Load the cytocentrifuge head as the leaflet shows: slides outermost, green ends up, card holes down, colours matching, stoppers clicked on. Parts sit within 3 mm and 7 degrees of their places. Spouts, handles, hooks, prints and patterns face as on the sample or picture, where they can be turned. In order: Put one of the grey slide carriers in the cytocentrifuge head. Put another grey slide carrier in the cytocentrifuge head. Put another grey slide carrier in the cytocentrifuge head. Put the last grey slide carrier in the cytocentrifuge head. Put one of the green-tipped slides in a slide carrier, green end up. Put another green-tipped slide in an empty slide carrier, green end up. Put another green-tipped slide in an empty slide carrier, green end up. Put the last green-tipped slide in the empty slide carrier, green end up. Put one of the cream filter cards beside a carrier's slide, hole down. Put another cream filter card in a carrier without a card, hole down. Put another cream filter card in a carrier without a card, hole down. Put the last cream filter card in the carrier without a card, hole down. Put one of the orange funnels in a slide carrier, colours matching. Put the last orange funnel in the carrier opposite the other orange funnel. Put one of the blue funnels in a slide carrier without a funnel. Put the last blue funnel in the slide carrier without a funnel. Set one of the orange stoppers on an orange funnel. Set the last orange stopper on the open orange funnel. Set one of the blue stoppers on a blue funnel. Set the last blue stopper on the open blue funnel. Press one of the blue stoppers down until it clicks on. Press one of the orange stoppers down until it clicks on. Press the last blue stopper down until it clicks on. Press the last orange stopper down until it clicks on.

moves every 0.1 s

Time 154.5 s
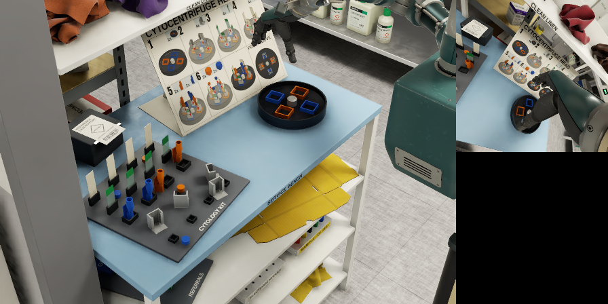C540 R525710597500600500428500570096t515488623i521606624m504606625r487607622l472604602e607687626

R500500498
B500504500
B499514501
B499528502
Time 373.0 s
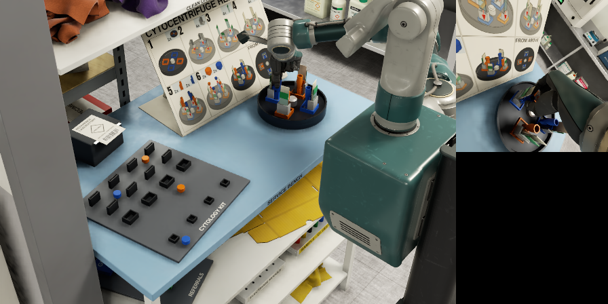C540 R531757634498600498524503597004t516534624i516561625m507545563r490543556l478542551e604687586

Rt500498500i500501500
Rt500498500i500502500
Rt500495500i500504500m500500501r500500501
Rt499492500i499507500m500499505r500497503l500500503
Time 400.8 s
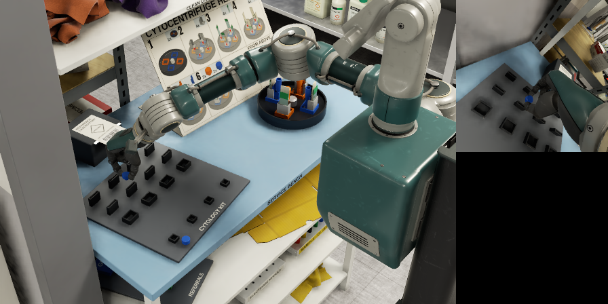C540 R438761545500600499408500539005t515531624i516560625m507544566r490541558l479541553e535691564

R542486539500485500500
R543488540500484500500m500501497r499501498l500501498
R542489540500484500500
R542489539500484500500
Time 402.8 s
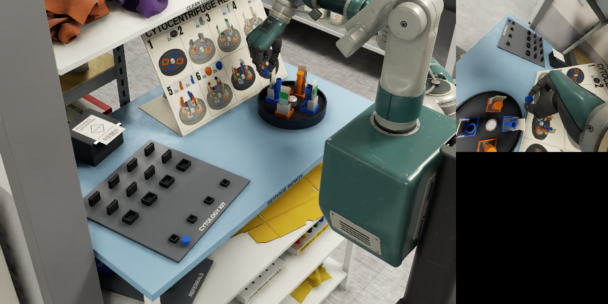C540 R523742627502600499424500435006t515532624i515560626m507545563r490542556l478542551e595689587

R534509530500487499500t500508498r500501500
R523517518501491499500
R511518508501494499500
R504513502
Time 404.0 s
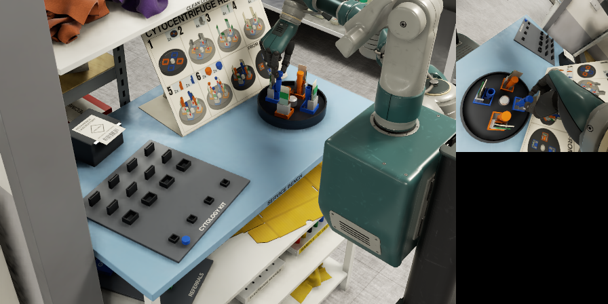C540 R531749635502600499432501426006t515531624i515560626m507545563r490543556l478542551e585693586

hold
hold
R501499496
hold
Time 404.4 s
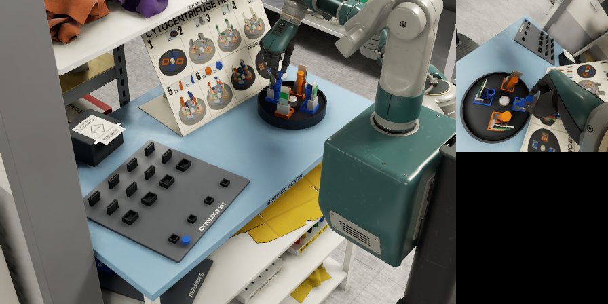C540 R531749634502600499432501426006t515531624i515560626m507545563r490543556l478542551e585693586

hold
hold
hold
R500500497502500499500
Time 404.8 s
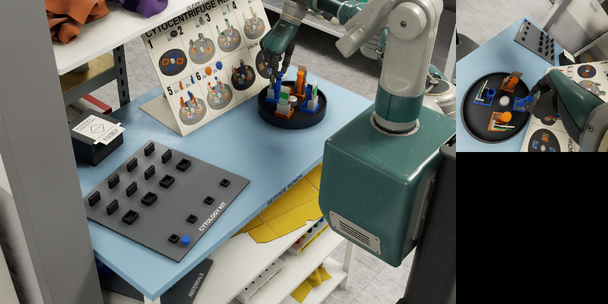C540 R531749634502600499432501426006t515531624i515560626m507545563r490543556l478542551e586693586

R500501496506501497500
R500503496507501496500
R500503497
R500504498
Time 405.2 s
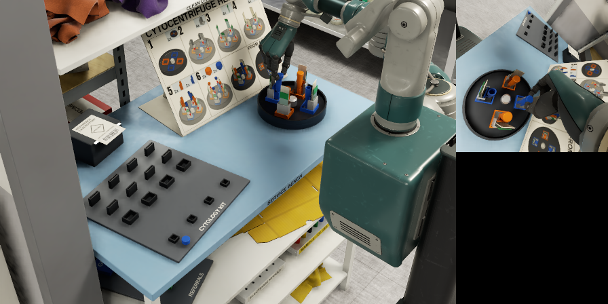C540 R531751634506600506432508427006t515531624i515560626m507545563r490543556l478542551e590692587

R500504499
R500503498
hold
hold
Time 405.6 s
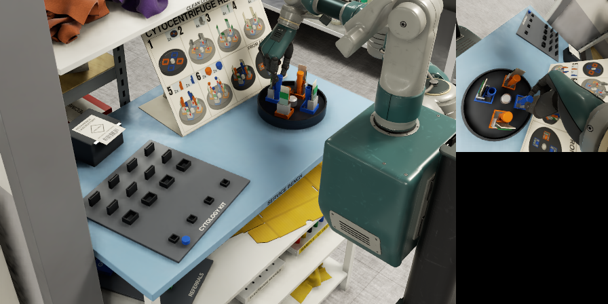C540 R531752634506600506432508427006t515531624i516560626m507545563r490543556l478542551e589693587

R501499498
hold
Rt501506499i501493498
Rt500502500i500497500
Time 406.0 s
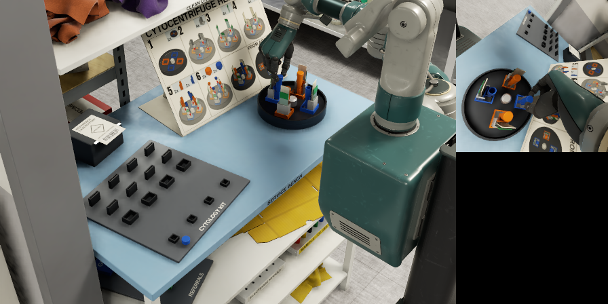C540 R531752634506600506432508427007t515531624i515560626m507545563r490543556l478542551e590693587

Rt500499500i500501500
Ri500501500
Rt500498499i500502499
Rt500498500i500502500
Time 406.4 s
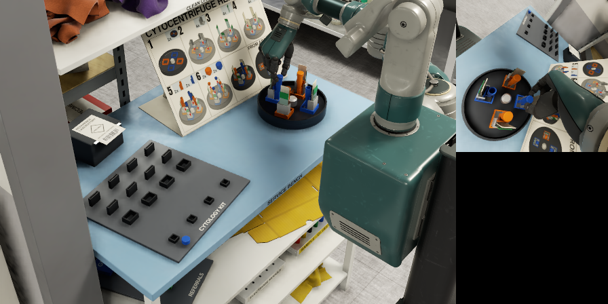C540 R531752634506600506432508427010t515529624i515563625m507545563r490543556l478542551e589693587

Rt500494500i499507500m500500502r500499501l500499501
Rm500497504r500499502
Rm500499507r500498506l501498505
Rm500500504r500499504l501499504
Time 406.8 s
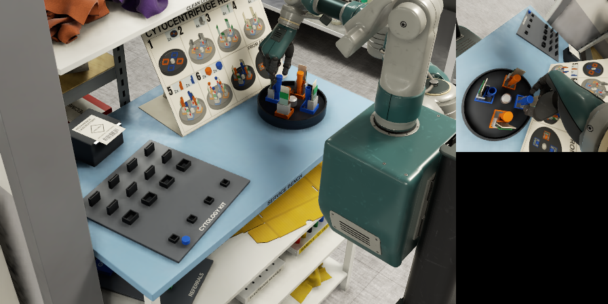C540 R531752634506600506432508427017t515524624i514569626m507543568r490541560l478540554e589693587

Rm500500503
R500497498m500500502r500498503l500500502
R500494498r500498503
R500484497m500500502r500499503l500500502
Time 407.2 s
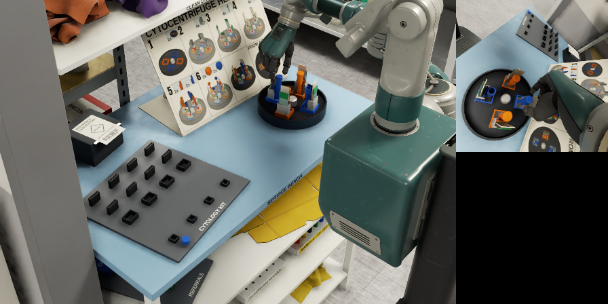C540 R531751634506600506432508427018t514523624i514570626m507543570r490539564l478539557e589693587

R499476495m499500502l500500502
R493478480500499501500m499500502r500501501e514489501
R486487463500498500500m500500502r500501501e522491500
R480497450500497500500m500501502r500501501l501500501
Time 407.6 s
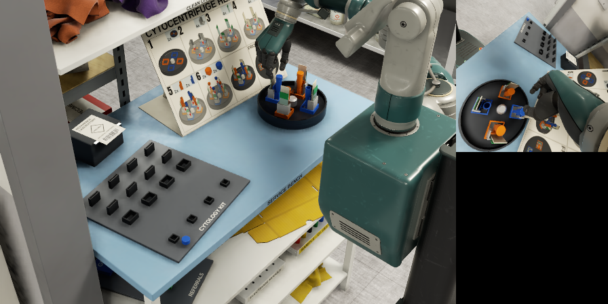C540 R528744625506600506433509426018t514523624i515570626m506542573r490540565l478539559e596688587

R477502446499497501500
R476506444499497501500r500500501
R476507444499497501500
R476507444e501502500
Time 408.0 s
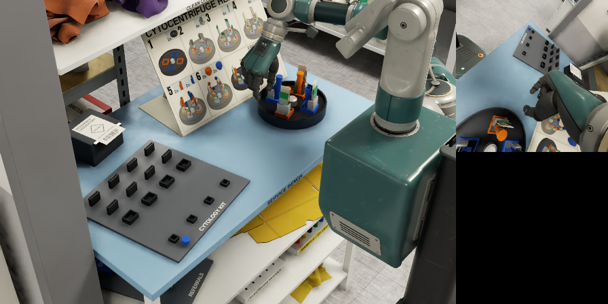C540 R518747603505600505436507423018t514523624i515570626m506543574r490540566l479539559e601690586

R477507444499498501500e498502500
R477507444499497501500e492501501
R477508444498497501500
R476507444498497500500
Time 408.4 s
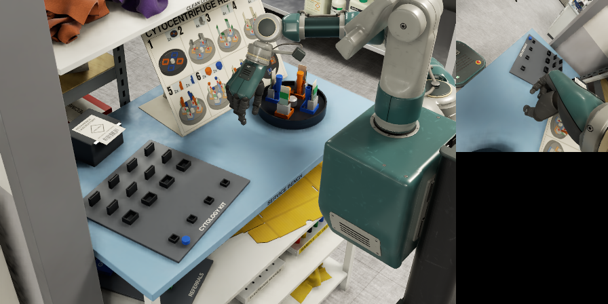C540 R509750581504600504439506421018t514523624i515570626m506543574r490540566l479539559e599690587

R476507444499497500500
R476508444499497501500e478503500
R477508444499497501500
R477508444499497501500
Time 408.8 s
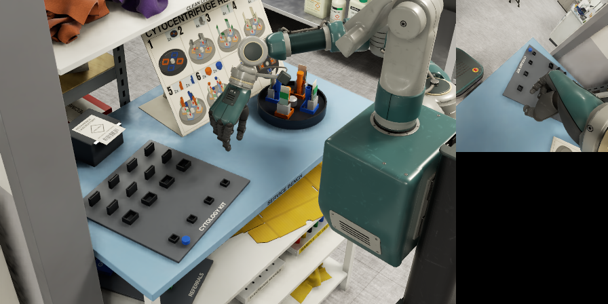C540 R499753559504600503443505418018t514523624i515570626m506543574r490540566l479539559e590691587

R477508444499497501500
R477507444499497501500e467504496
R477507444e464503494
R477507444499497500500e462503492
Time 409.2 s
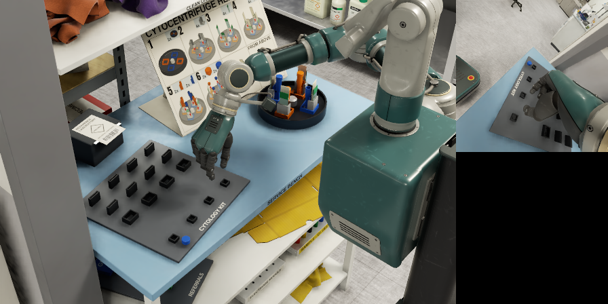C540 R490756537503600502445504416018t514523624i515570626m506543574r490540566l479539559e577693585

R477508444499497501500e460505489
R476509444499497501500e458506486
R477509444499497501500e457506483
R477510446
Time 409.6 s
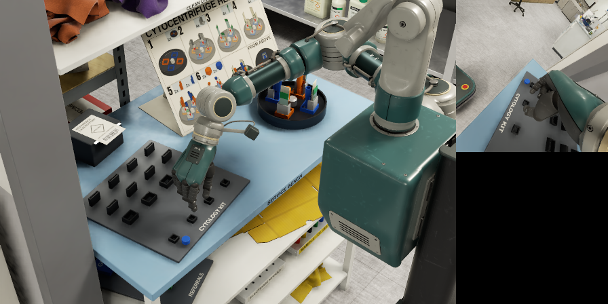C540 R482759518503600501449502414018t514523624i515570626m506543574r490540566l479539559e560695580

R479511449499498501500
R484513459499498501500
R489513471
R495511485500499500500
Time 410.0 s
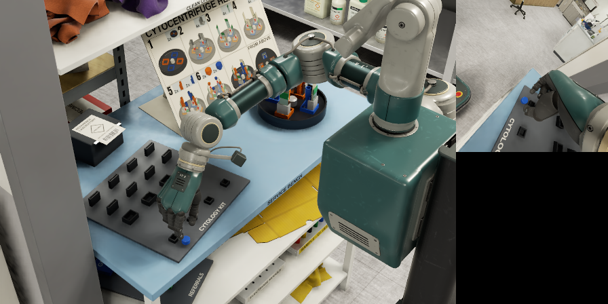C540 R475764501502600500451501413018t514523624i515570626m506543574r490540566l479539559e547699572

R498509494
R500506499
R500503499
hold
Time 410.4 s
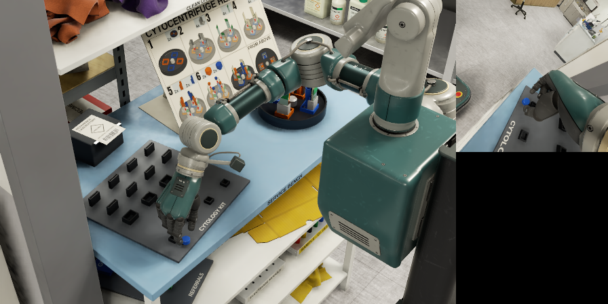C540 R474767500503600500452501412018t514523624i515570626m506543574r490540566l479539559e546701571

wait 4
R500500500
hold
hold
R500500499
hold
hold
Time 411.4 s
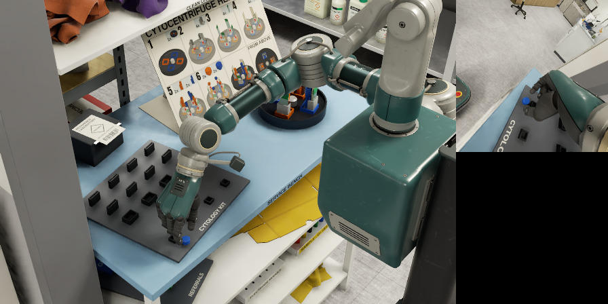C540 R474767501502600500452501413018t514523624i515570626m506543574r490540566l479539559e546701571

R500506499t501504500i501493499
R501511499e500504499
R501512499t500504500i500494500
R500508499t500503500i500496500
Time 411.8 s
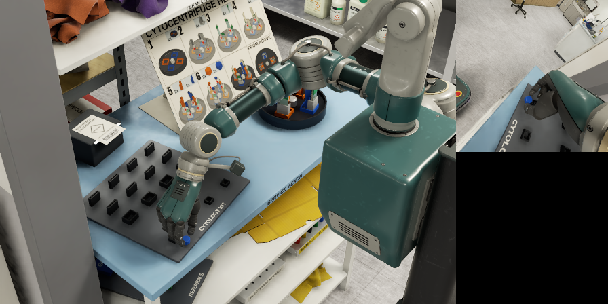C540 R474771501502600500452501413011t515528624i515563625m506543574r490540566l479539559e546702571

Rt500503500i500496500
Rt500503500i501495500
Rt500504500i501495500
Rt500502499i500498499
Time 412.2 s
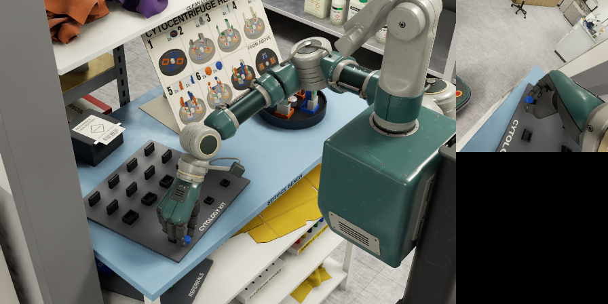C540 R474771501502600500452501413007t515529624i516560626m506543574r490540566l479539559e546703571

Rt501506498i501494497m500500498r500501498l500500498
R500499499t501508498i501493497m500500497r500500497
R500496499i501493498m500500497r500500497l501500497
R500489499t500508498m500500497r500500497
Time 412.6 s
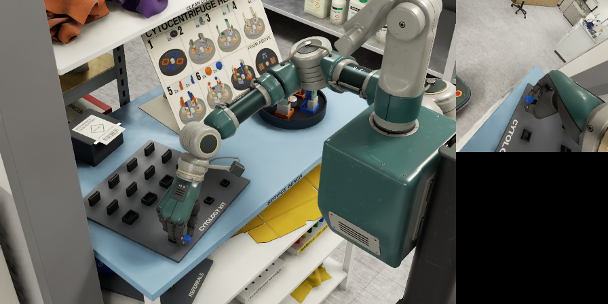C540 R474771501502600500452501413006t515530624i516559625m506544571r490540563l479540557e546703571

R501482498m500500497r500500497l501500498
R505478506m500500497r500500497l500500498
R513480519
R521483534i501492498m500500497r500500497l500500498e533490521
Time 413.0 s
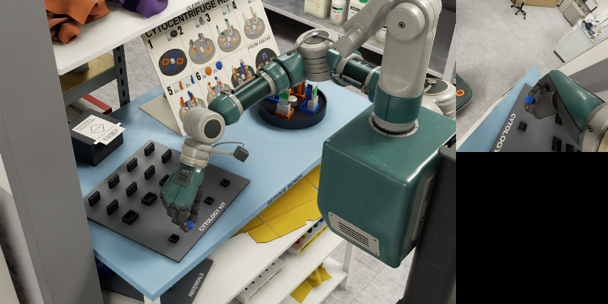C540 R477763506502600500452501413006t515531624i516560625m506544568r490540560l479540554e549699574

R528487544e541490523
R531489549m500500497r500501498l500501498e547493522
R532491550e549496519
R532492549m500501497r500501498l500501499e548497515
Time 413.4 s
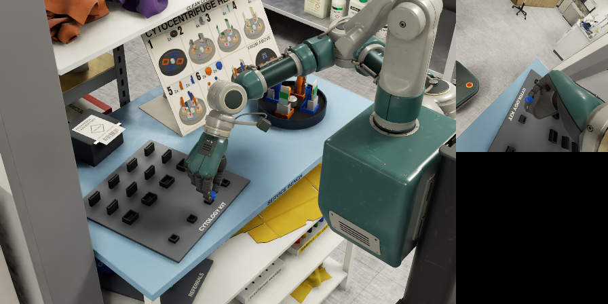C540 R490758526502600500451501413006t515530624i516559625m506544565r490541558l479541552e567696583

R531493549e548497512
R532493549e547496509
R532493550r499502499l500501499e545496506
R532492550e540497503
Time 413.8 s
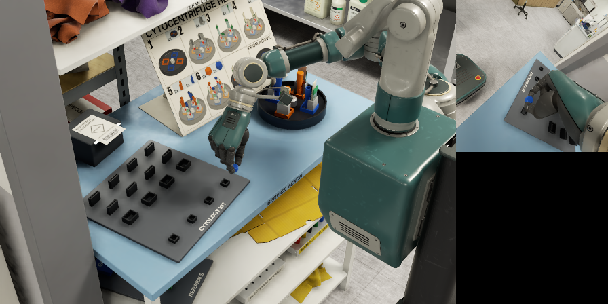C540 R502755546502600500451501413007t515530624i516559625m506545563r490542556l478542551e586694586

R531492550e538497501
R532492549500499499500e534495500
R532492550
R532492549
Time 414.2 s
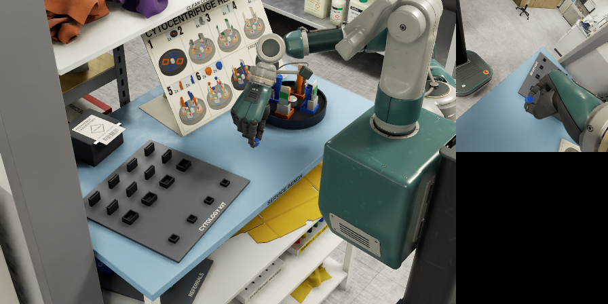C540 R514753564502600499452500412007t515530624i516559625m506545563r490543556l478542551e601692586

R531492549
R531492549e520494497
R532492550
R532492549501499500500
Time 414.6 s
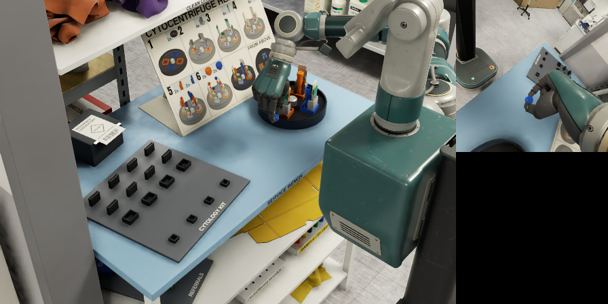C540 R528749587502600499452500412007t515530624i516559625m506545563r490543556l478542551e610690585

R532493549
R531492549
R531493549e500497500
R531494548e494496502
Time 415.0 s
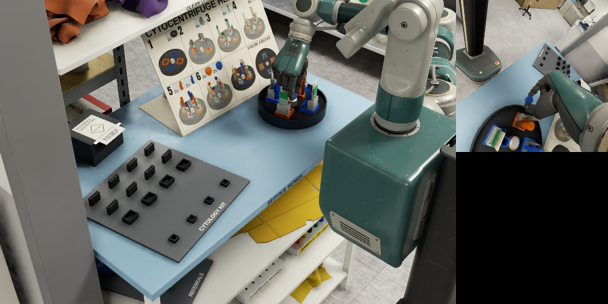C540 R540747607502600499453500412007t515530624i516559625m506545563r490543556l478542551e613690584

R531495547
R527499540
R521504531
R512507518
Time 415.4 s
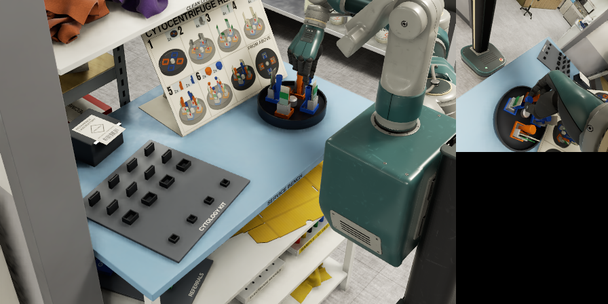C540 R550747623502600499453500412007t515530624i516559625m506545563r490543556l478542551e610690585

R505507507
R501506500
R500504498
hold
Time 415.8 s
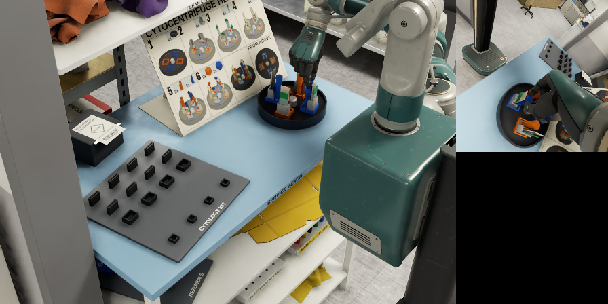C540 R551749624502600500453501412007t515530624i516559625m506545563r490543556l478542551e608691585

hold
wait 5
R500500498
R500501498499501500500
R500503498498502501500
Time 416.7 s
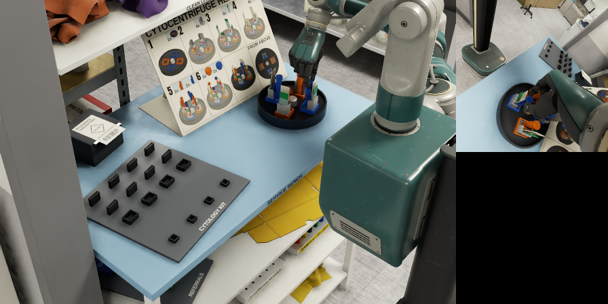C540 R551750624502600499452500412007t515530624i516559625m506545563r490543556l478542551e608691585

R500504498t501507498i501492497
R500504498
R500504498
R500503498
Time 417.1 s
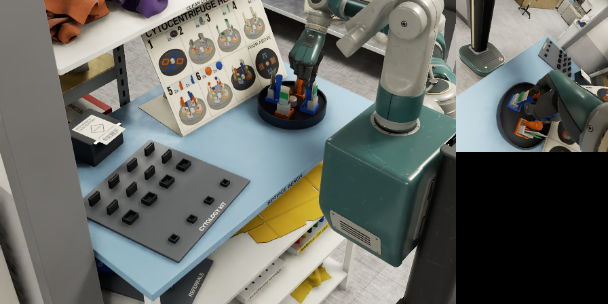C540 R551752624501600498451499413007t515530624i516559625m506545563r490543556l478542551e608692585

R500502498
hold
hold
Rt501506499i501495498
Rt500502500i500498500
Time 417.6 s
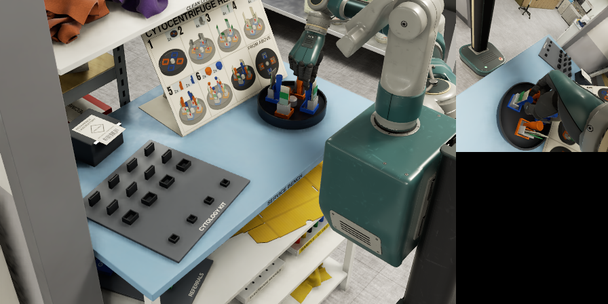C540 R551752624501600498451499413007t515530624i516559625m506545563r490543556l478542551e608693585

Rt500499500i500501500
Rt500499500i500501500
Rt500498500i500502500
Rt500498500i500502500
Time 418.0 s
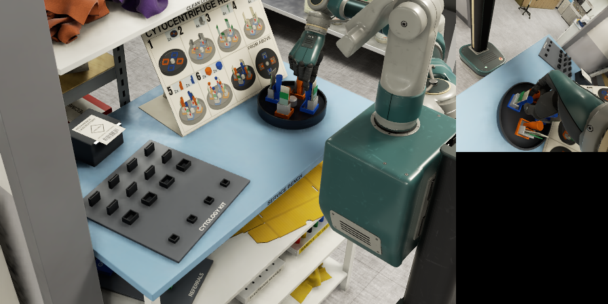C540 R551752624501600498451499413010t515528624i516561625m506545563r490543556l478542551e608693585

Rt500494500i499507500m500500502r500499501l500499501
Rt500496500i499507500r500497503l500500503
Rt500498500m500499507r500498506l500499504
Ri500503500m500499504l501497504
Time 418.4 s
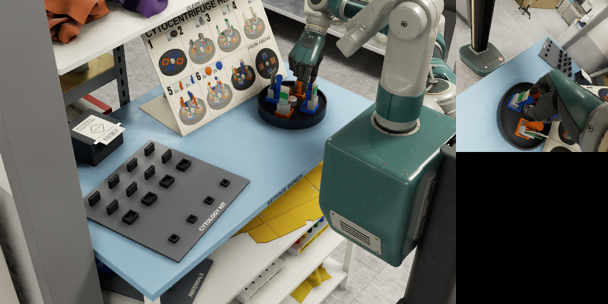C540 R551752624501600498451499413017t515524624i515569625m506544567r490540560l478541554e608693585

Rm500499507l501498505
R500498498m500500505r500500502
R500494498m500500505r500500502
R500484498r500500502l500500502
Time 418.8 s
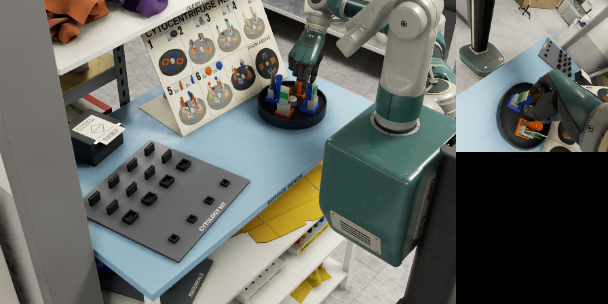C540 R551751624501600498451499413018t515524624i515570625m507543573r490540564l478539559e608692585

R500476498500501500500r500500502
R500477499499506501500r500500502
R501484499497513501500e508493499
R502489500495518501500
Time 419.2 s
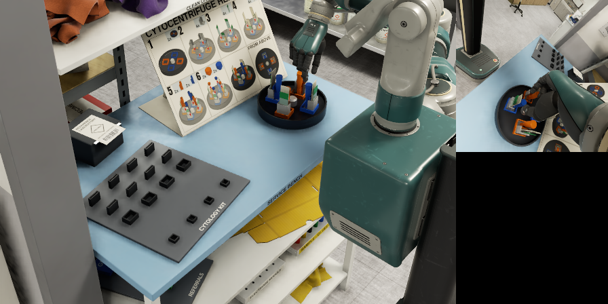C540 R551744624500600495442496419018t515524624i515570625m507543574r490540566l478539560e611690585

R501490500495519501500
R501491499495519502500
R501491499496520502500
R502492499496520503500
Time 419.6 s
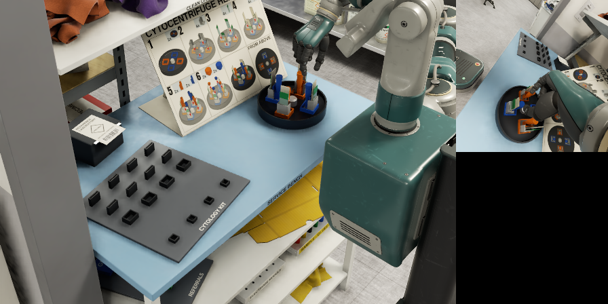C540 R551740624496599489422490438018t515524624i515570625m507543574r490540566l478539560e617689583

R502492500496520503500
R502492500496520504500
R502493499496520504500
R503496499496519504500
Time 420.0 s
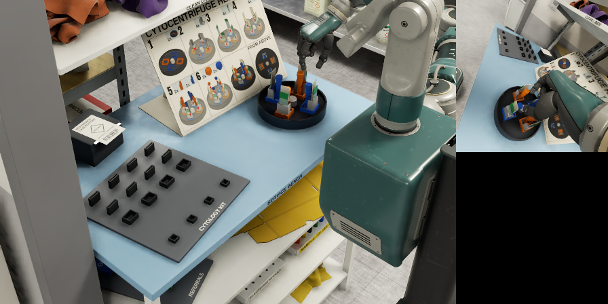C540 R551738624488598485409483462018t515524624i515570625m507543574r490540566l478539560e626689580

R503499499496518503500
R502502499497515503500
R501504499498511502500
R500507499500506501500
